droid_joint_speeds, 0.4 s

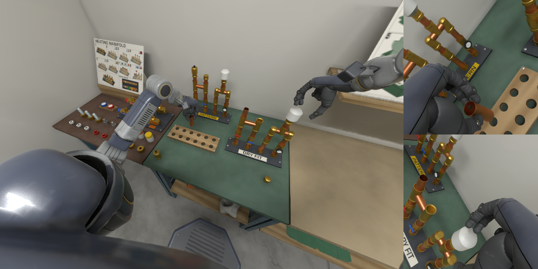R joints 37 84 -48 86 72 -94 8, 553 -160 1158, 0 1 -100, 85 53 1, 53, tips 15 13 124, 24 81 125, 6 80 125, -10 41 66, -21 39 60. L joints 56 55 -57 97 55 -84 -3, 533 256 987, 0 0 -100, -92 40 0, 14, tips 15 -32 124, 24 -61 125, 6 -61 125, -10 -41 58, -22 -40 52. Torso joints 590. Base. Head 22 51. Camera 105 29 1446, 59 24 -78, 37 -93 0

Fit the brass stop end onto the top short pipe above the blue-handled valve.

[0.42, -0.50, -0.16, 0.79, -0.04, 0.01, 0.06, 0.45, 0.000, 0.000, 0.000, 0.000, 0.000, 0.000, 0.000, 0.000, 0.000, 0.000, 0.000, 0.000, 0.000, 0.000, 0.000, -0.72, 0.59, 0.23, -0.13, 0.11, -0.31, 0.60, 1.00, 0.000, 0.000, 0.000, 0.000, 0.000, 0.000, 0.000, 0.000, 0.000, 0.000, -0.002, -0.003, 0.000, 0.000, 0.000, -0.001, 0.000, 0.000, 0.000, 0.00, 0.00]
